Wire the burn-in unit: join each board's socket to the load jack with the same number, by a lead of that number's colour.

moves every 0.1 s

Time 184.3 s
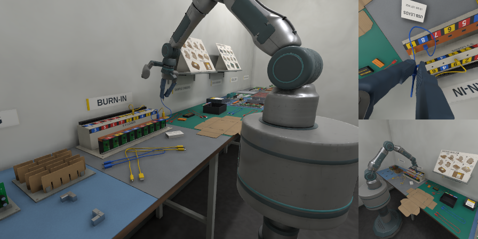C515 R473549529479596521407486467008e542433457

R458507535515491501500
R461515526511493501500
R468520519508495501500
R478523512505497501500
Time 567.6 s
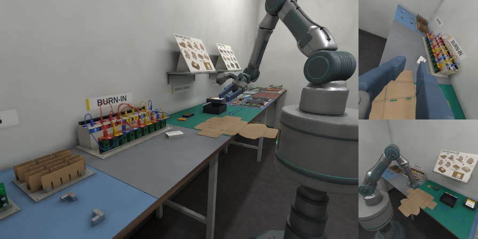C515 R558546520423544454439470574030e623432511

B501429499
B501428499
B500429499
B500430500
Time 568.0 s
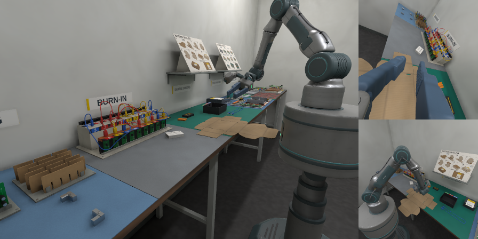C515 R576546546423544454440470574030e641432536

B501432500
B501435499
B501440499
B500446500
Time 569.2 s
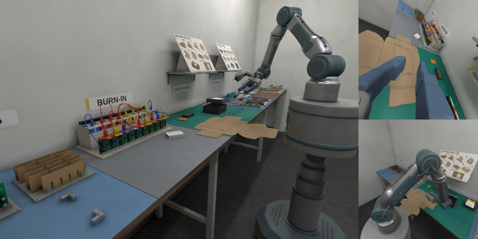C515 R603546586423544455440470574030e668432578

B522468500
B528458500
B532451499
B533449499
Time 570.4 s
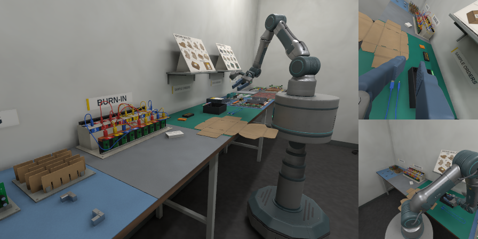C515 R605545632422544455440470574030e670432622

hold
hold
hold
hold
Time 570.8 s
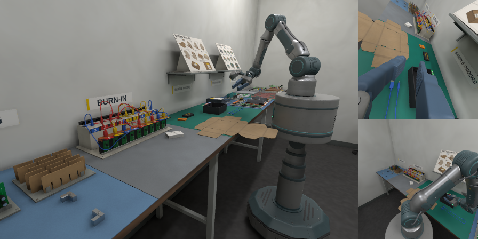C515 R605546632422544455440470574030e670432623

R500504498499500500500
R501511498498500499500
R501522498496499498500
R501532498494499498500
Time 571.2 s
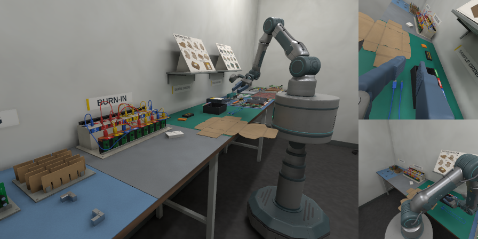C515 R605553632424543452439475575030e669436627

R500543498493499498500
R500548497493499497500
R499548495493499497500
R498545495494499497500
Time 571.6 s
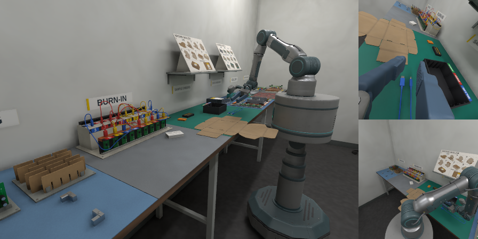C515 R605573631426540446437485576030e664454639

R498540495496499498500
R498535495497499498500
R498528496498499499500
R498522497499500499500
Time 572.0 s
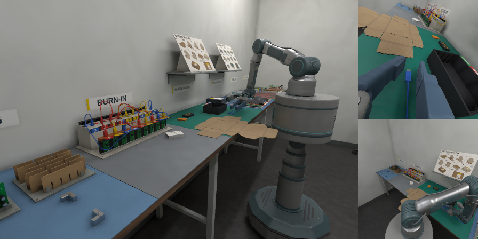C515 R604587630428539443435490575030e660469646

R498515497499500499500
R499508497
R500503498
hold
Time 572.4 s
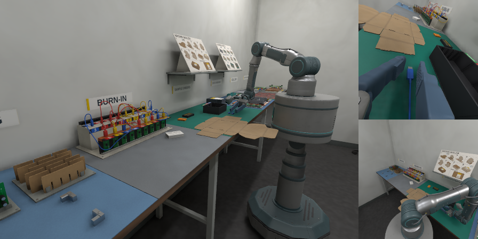C515 R603591630428539442435491576030e659473647

hold
hold
R501500499500497500500
R503502499500493500500
R503504500500491500500
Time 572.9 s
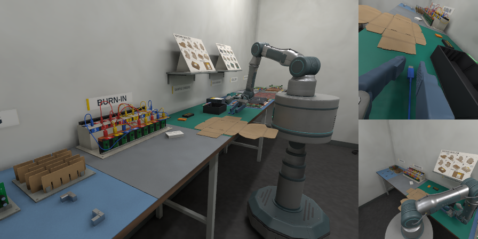C515 R604591630431539439432491572030e658475647

R502504499501494500500
R501504499
R501504498
R500505499500500500500
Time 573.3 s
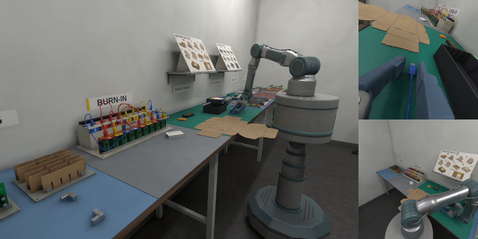C515 R604594630434539436428491569030e658477648

R500505499
R500505499
R500499499
hold
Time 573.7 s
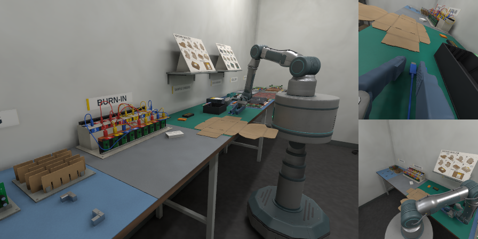C515 R604595630434539435428492569030e657478648

hold
hold
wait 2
R499499497
R498499496
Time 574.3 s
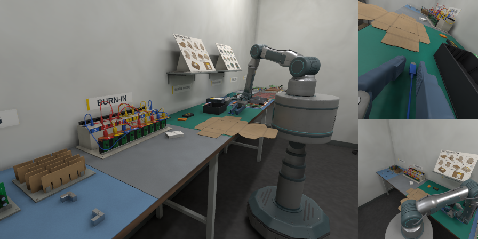C515 R604594630434539436428491569030e657478648

R499499496500500501500
R500499496
hold
hold
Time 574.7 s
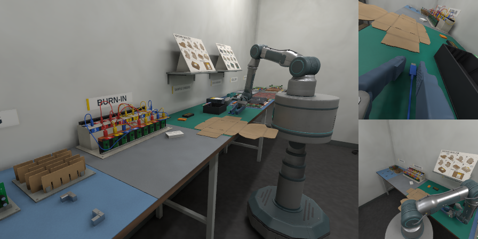C515 R604594629434539436428491568030e657478648

R500499498500500500470
hold
hold
hold
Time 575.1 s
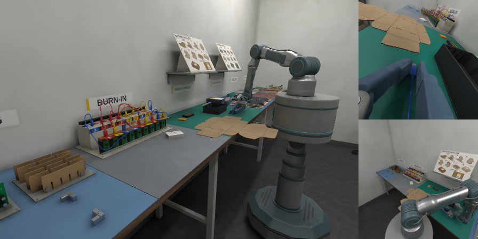C515 R604594629434539435428491568015e657478648

hold
hold
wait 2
R500496499
R500491499
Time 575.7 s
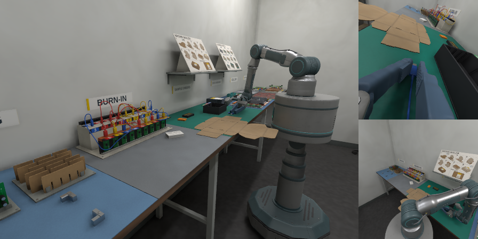C515 R604594629434539435428491569015e657478648

R501481499502498500500
R502472499504496499500
R503459500508492498500
R504449501512487497500
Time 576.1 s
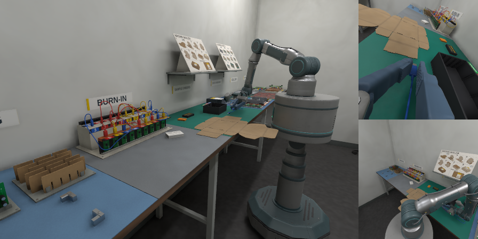C515 R605583629438544434424488564015e658465643

R506440503517482496500
R507435505521479496500
R508431506525478495500
R508431507527479495500
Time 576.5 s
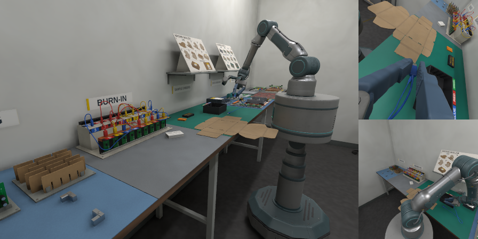C515 R608557631460566437409478535015e659437623

R507430507529480495500
R507430508530481495500
R506429508530483495500
R504429508530484497500
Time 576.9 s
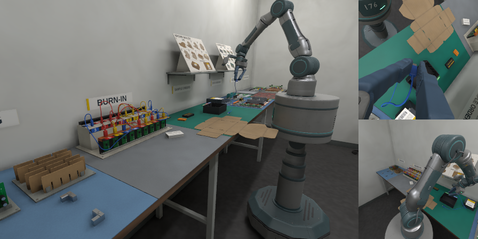C515 R611528635479591463403477499015e668415594

R503429507530486498500
R502429506530488499500
R501429505529489500500
R500431505527491501500
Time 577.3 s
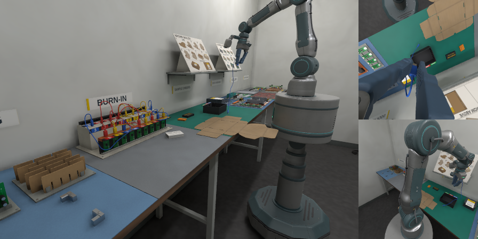C515 R612498637484599502405485472015e682406569

R500439505523493501500
R501450504519494501500
R500465503513496501500
R500478501508498501500
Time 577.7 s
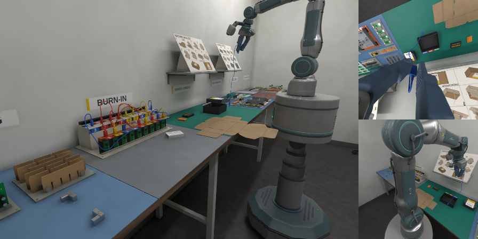C515 R612477639481594528408494461015e692405557

R501490500
hold
hold
hold
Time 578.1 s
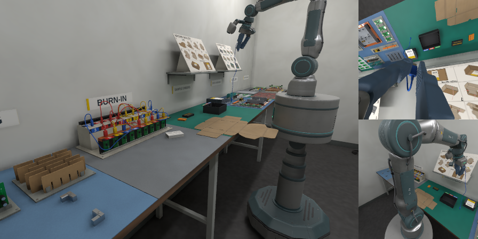C515 R612475639481593531408494460015e694405556

R501499499501500500500
hold
hold
hold
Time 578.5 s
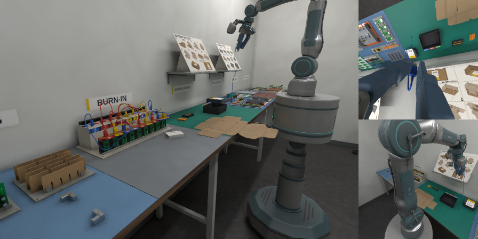C515 R612475639481593532408495460015e694405556

hold
hold
hold
hold
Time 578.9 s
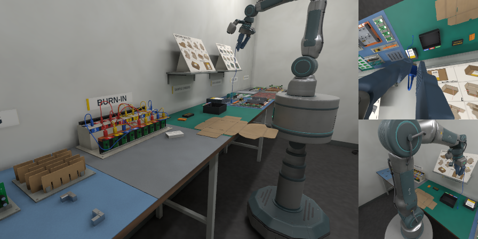C515 R612475639481593532408495460015e694405556

hold
hold
hold
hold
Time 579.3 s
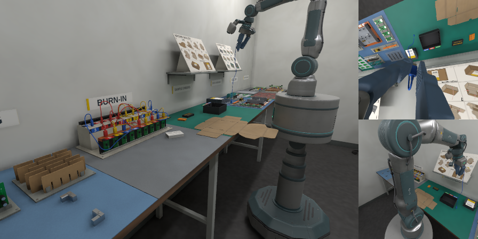C515 R612475639481593532408495460015e694405556

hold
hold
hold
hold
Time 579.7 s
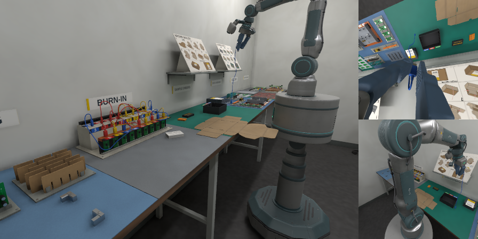C515 R612475639481593532408495460015e694405556

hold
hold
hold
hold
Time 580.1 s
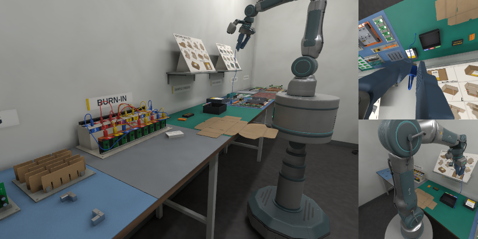C515 R612475639481593532408495460015e694405556

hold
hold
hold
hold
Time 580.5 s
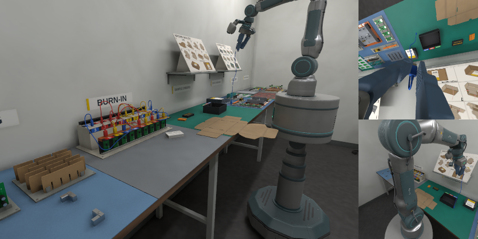C515 R612475639481593532408495460015e694405556

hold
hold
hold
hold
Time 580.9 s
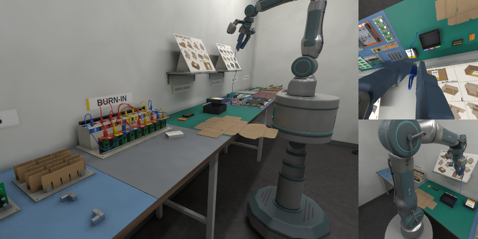C515 R612475639481593532408495460015e694405556

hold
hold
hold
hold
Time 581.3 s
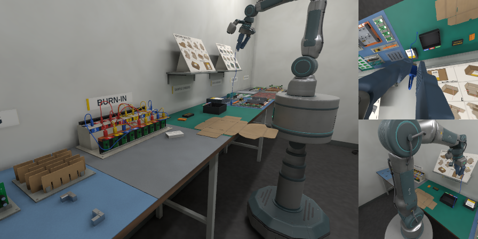C515 R612475639481593532408495460015e694405556

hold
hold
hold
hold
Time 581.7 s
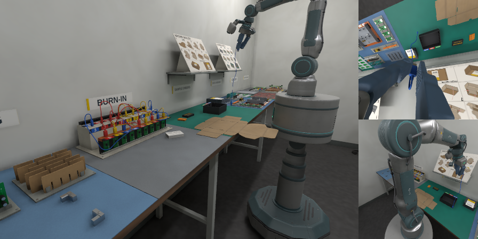C515 R612475639481593532408495460015e694405556

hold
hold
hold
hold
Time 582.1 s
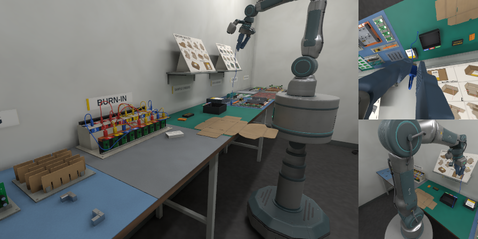C515 R612475639481593532408495460015e694405556

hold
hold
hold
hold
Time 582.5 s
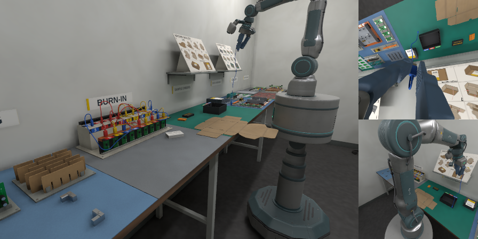C515 R612475639481593532408495460015e694405556

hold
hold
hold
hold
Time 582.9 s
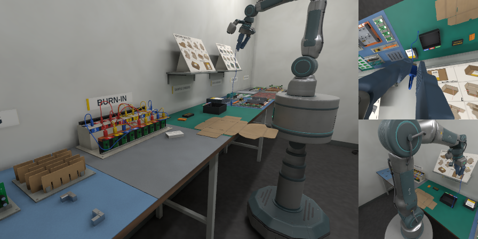C515 R612475639481593532408495460015e694405556

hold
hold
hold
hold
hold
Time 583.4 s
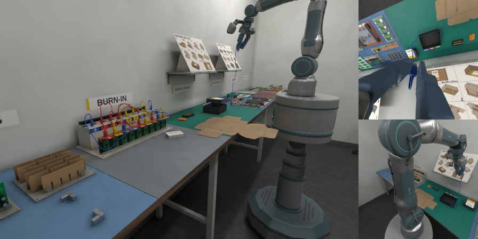C515 R612475639481593532408495460015e694405556

R501497496500499501500
R501494491
R501489483501498502500
R501486476502496503500
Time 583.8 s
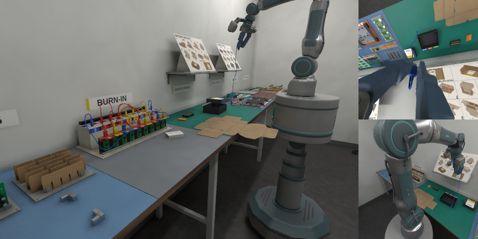C515 R612472635478592532410493458015e696405553

R499483467503493503500
R494483460503491503500
R485486454502488503500
R478491450501485502500
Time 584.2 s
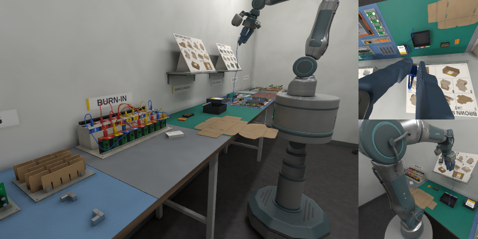C515 R608466618470590532417492445015e707406547

R469495445500483501500
R463499442499481500500
R460501441498480500500
R459502440498481500500
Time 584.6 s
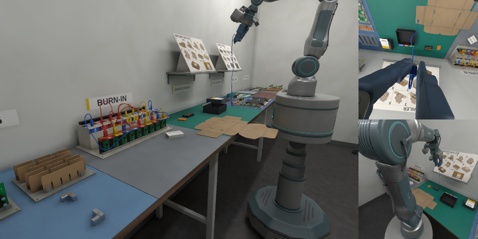C515 R593466594463590523434492425015e708406552

R459503440498482499500
R459503440499482499500
R459503440499483500500
R459502439498484500500
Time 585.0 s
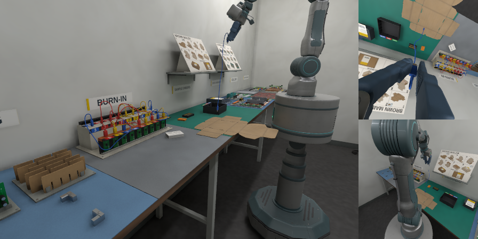C515 R576467569460591514454493411015e698405557

R460502440498485500500
R459503440499486500500
R459503441499487501500
R460502441499488502500
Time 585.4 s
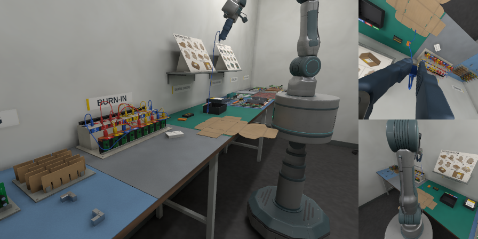C515 R559469544459591505472493404015e681405555

R461501442499489502500
R462502445499490502500
R467502452498491503500
R473501461498493503500
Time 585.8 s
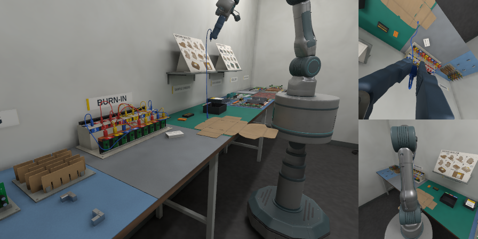C515 R544470522456590499485492401015e665409549

R483499473499495502500
R490500484
R496500493499499501500
hold
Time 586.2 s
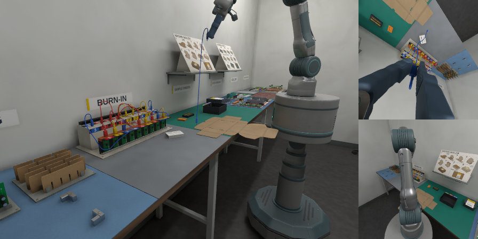C515 R539470515455589497489491401015e659411547

R501498501500500501500
hold
hold
hold
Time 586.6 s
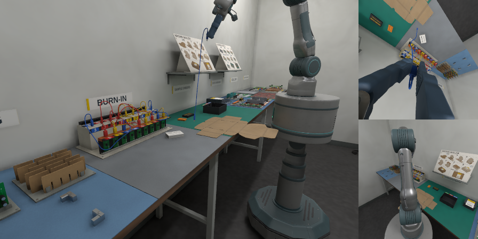C515 R539470515455589497489491401015e659411547

hold
R503498501
R503498502
R503498502
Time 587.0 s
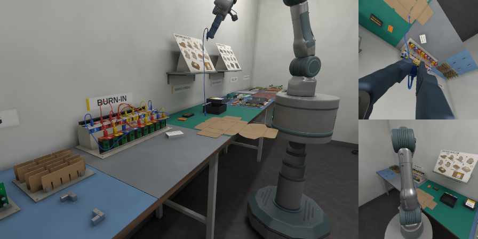C515 R540470516455589497489491401015e659411547

hold
R502498501
hold
hold
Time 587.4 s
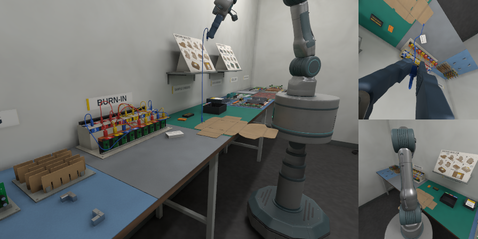C515 R540470516455589497489491401015e659411547

hold
B496505500
B488516500
B478529500
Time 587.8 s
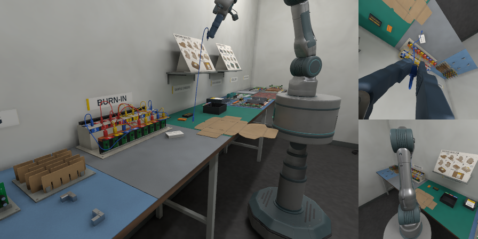C515 R540470512455589496489490401015e660411543

B471539501
B467544501
B467544501
B471538500
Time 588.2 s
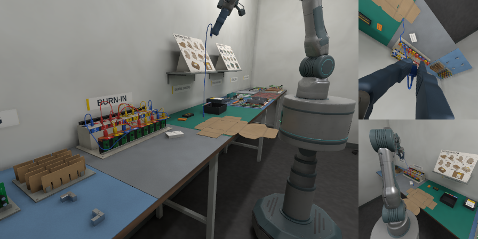C515 R540470487455589497489491401015e660411522

B479528500
B489516500
B497508500
B500510500
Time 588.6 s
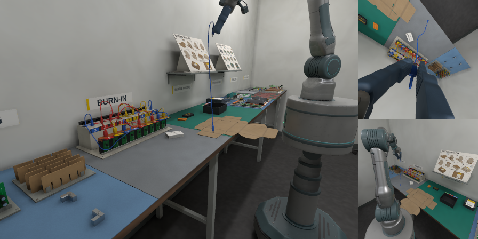C515 R540470481455589497489491401015e660410512

B500521500
B499533500
B499544501
B499552501
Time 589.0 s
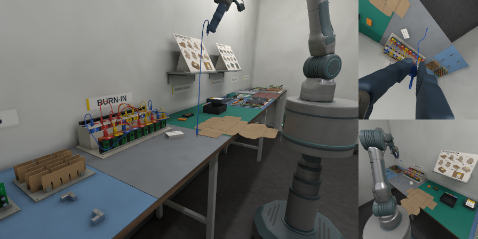C515 R532470468455589497489491401015e653411501

B498559500
B498564500
B498567500
B499568500
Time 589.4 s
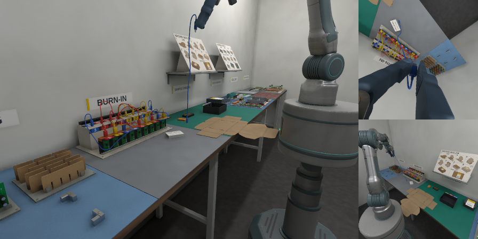C515 R516470445455589497489491401015e638411479

B499568500
B498565500
B498561500
B499555500
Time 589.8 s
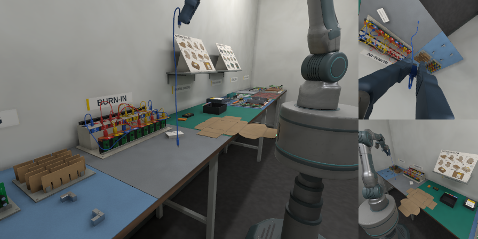C515 R501470423455589497489491401015e623411456

B499547501
B499537501
B499526500
B500515500
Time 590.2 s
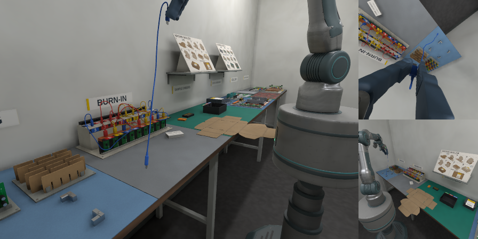C515 R493470411455589497489491401015e614410443

B501508500
B507511500
B516522500
B525534500
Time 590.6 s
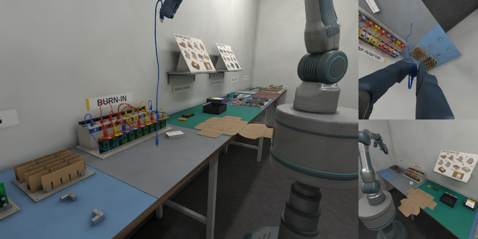C515 R487469408454589496489490401015e608411440

B530542499
B532545499
B530543500
B525536500
